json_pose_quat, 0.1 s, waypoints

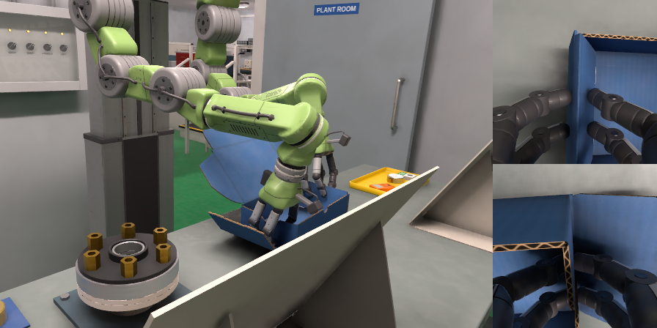R 555 -110 900, -25 1 -97, 0 -100 -1, 0, tips 18 -8 143, 18 4 142, -18 7 143, -18 -5 143. L 546 115 945, 27 -7 -96, 3 -100 8, 13, tips 18 18 146, 18 -11 143, -18 -12 143, -18 20 147. Base. Camera 999 -721 1269, -62 74 -27, 76 65 5
{"right": {"position": [0.555, -0.110, 0.900], "rotation": [0.004, -0.992, 0.002, 0.128], "gripper": 0.000, "thumb": [0.018, -0.008, 0.143], "index": [0.018, 0.004, 0.142], "middle": [-0.018, 0.007, 0.143], "ring": [-0.018, -0.005, 0.143]}, "left": {"position": [0.546, 0.115, 0.945], "rotation": [0.038, 0.990, 0.021, 0.134], "gripper": 0.013, "thumb": [0.018, 0.018, 0.146], "index": [0.018, -0.011, 0.143], "middle": [-0.018, -0.012, 0.143], "ring": [-0.018, 0.020, 0.147]}, "base": [0.000, 0.000, 0.000]}

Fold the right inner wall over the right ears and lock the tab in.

{"right": {"position": [0.548, -0.111, 0.886], "rotation": [-0.001, -0.990, 0.003, 0.144], "thumb": [0.018, 0.010, 0.134], "index": [0.018, -0.021, 0.126], "middle": [-0.018, -0.021, 0.126], "ring": [-0.018, 0.022, 0.125]}, "left": {"position": [0.547, 0.114, 0.956], "rotation": [-0.023, 0.940, 0.055, 0.336], "gripper": 0.008, "thumb": [0.018, 0.016, 0.146], "index": [0.018, -0.008, 0.141], "middle": [-0.018, -0.007, 0.141], "ring": [-0.018, 0.018, 0.146]}, "base": [0.001, 0.000, 0.000]}
